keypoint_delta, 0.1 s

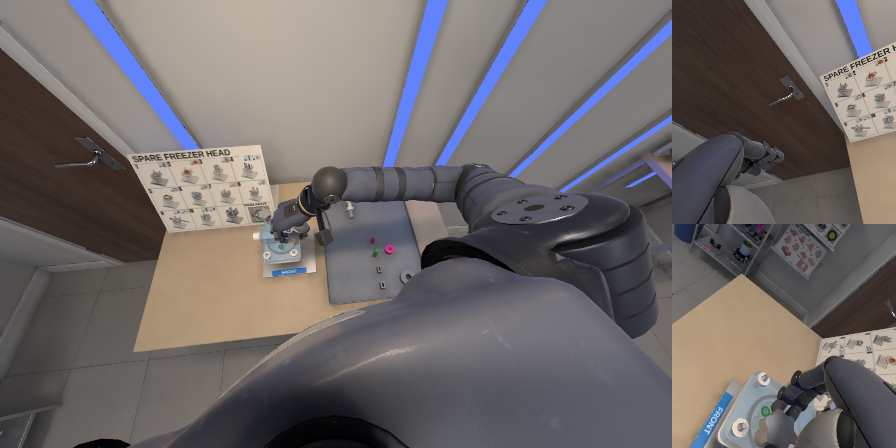R -114 553 250, 0 100 0, -100 0 -9, 26, tips 15 26 124, 23 68 126, 6 67 125, -10 42 56, -22 41 51. L -568 255 39, 0 100 0, 48 0 -88, 96, tips 15 12 123, 21 -106 124, 4 -106 125, -13 -107 122, -28 -104 102. Base. Head -29 62. Camera 791, 0 89 46, 100 0 0

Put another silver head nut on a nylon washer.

R488518487486500500516500501t501514497i499493498m500494498r500500500l501499501 L500500500 B500500500
